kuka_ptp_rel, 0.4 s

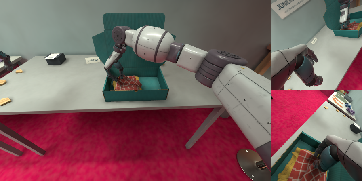R joints 117 18 -79 74 92 -79 -31, 820 54 94, -3 -29 -96, 8 95 -29, 17, tips 21 40 153, 30 77 154, 6 77 154. L joints 112 82 -62 93 98 -70 -15, 709 573 239, 1 1 -100, -90 43 -1, 59, tips 21 -18 153, 30 -98 155, 6 -98 155. Torso joints 336. Base. Head -5 42. Camera 247 -8 492, 74 -7 -67, -9 -100 0

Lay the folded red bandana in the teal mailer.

R: PTP_REL {A1 -0.15, A2 0.73, A3 0.60, A4 0.80, A5 0.37, A6 0.35, A7 -0.03}
R: GRIP(16.0)
R: SET_thumb({thumb_x -0.1, thumb_y 2.4, thumb_z -1.1})
L: PTP_REL {A1 0.04, A2 0.02, A3 0.02, A4 0.11, A5 -0.06, A6 -0.03, A7 0.10}
L: GRIP(59.8)
